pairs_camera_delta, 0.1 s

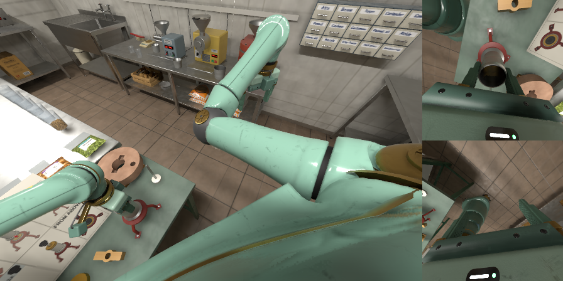R 162 -145 537, 0 62 79, 90 -34 27, 110. L -296 222 475, 0 63 78, -95 -24 19, 51. Base. Camera 682, 0 -62 -79

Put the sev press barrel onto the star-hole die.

R: position x=-1 y=+0 z=+0 | L: position x=-1 y=+0 z=+1 rotation rx=+0.5 ry=+17.8 rz=+21.0 grip=-6 | base forward=+0 left=+0 turn_left=+0.0
